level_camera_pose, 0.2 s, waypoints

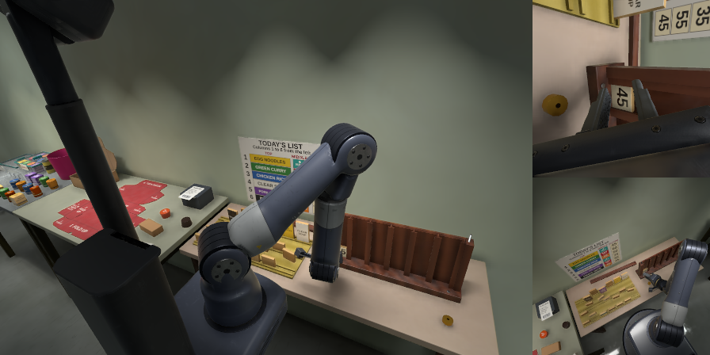R 146 694 733, 23 53 82, 1 -84 54, 32. Base. Camera 764, -5 46 89, 99 11 0
R537674433523553582501416554032 B500500500

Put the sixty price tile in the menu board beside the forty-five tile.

R530673434512572569487433573032
